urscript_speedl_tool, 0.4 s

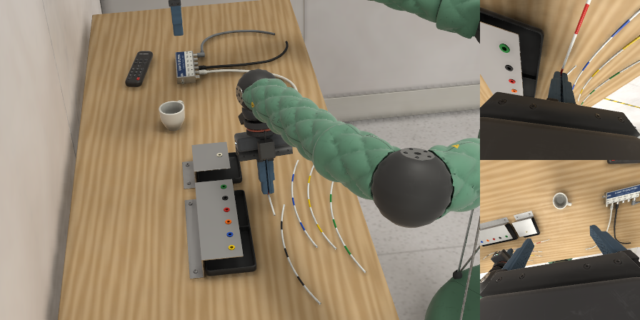R -179 803 1623, 0 100 0, -10 0 100, 110. L 7 1045 1308, 5 96 -29, 98 0 18, 2. Camera 1101, -3 60 80, 100 5 0

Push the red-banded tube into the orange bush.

speedl(in_tool([0.000, -0.002, 0.000, 0.00, 0.00, 0.00]), a=5) # right
rq_move(0) # right
speedl(in_tool([-0.067, -0.038, -0.114, 0.00, 0.71, -0.10]), a=5) # left
rq_move(255) # left
